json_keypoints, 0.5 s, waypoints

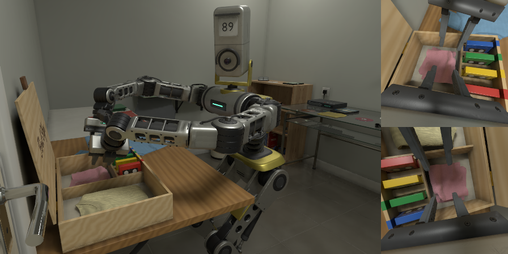R 599 -28 91, 22 28 -93, 97 0 23, 38. L 602 58 93, 18 -68 -71, -97 -1 -24, 38. Base. Camera 696 865 423, -45 -85 -27, -89 46 1
{"right": {"points": [572.7, -61.7, 203.1, 570.8, -28.0, 84.3, 627.4, -27.8, 97.8]}, "left": {"points": [579.9, 139.5, 178.6, 573.5, 58.0, 86.2, 629.7, 58.4, 100.0]}, "base": [0.0, 0.0, 0.000]}

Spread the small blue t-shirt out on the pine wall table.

{"right": {"points": [555.4, -62.0, 251.5, 549.1, -28.5, 132.8, 606.2, -28.2, 144.2]}, "left": {"points": [561.2, 139.9, 226.9, 551.6, 58.5, 134.6, 608.3, 59.0, 146.5]}, "base": [0.1, 0.0, 0.000]}
